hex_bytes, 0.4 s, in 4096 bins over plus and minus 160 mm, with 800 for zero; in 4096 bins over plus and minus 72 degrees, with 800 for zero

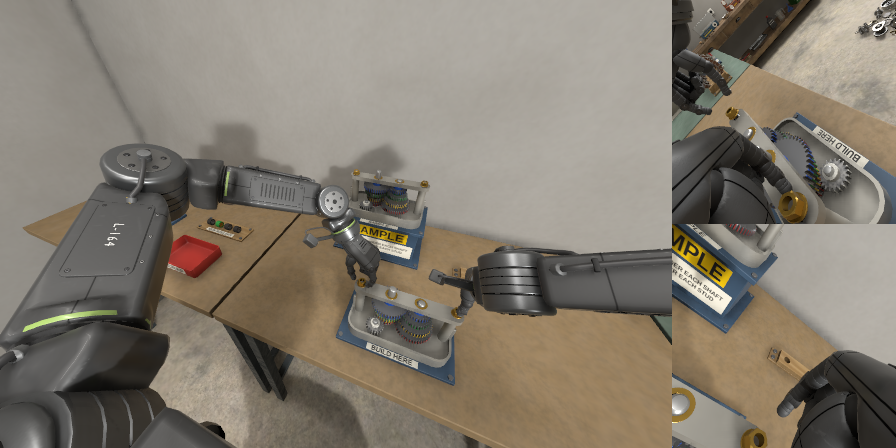R 253 399 254, 0 100 -1, 53 1 85, 18, tips 13 18 105, 13 61 105, 5 36 62, -8 34 55, -18 33 50. L 58 429 333, -1 100 1, -85 -1 53, 14, tips 12 -21 104, 13 -59 105, 5 -37 56, -8 -35 49, -18 -35 44. Base. Camera 576, 0 62 79, 100 0 0

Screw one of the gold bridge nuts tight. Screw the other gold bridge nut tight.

7E380380D8067FD443C758008008008008008008008008008008008008008008008007E28007F87ED4A8D1980C7F88007FD82A80080081483F8018068367FE80981C800800800
